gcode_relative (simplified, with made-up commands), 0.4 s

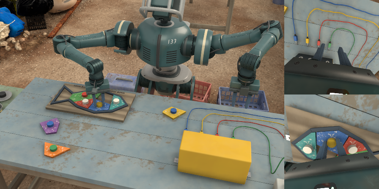R 384 -239 45, 0 0 -100, 49 -87 0, 29. L 379 410 166, 0 0 -100, 0 100 0, 44. Base. Camera 1480 287 980, -77 -22 -59, -27 96 -1

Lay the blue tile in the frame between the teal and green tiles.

T1 G91 G1 X0.2 Y0.1 Z-1.0 A0.1 B-0.4 C-0.1 S43.5
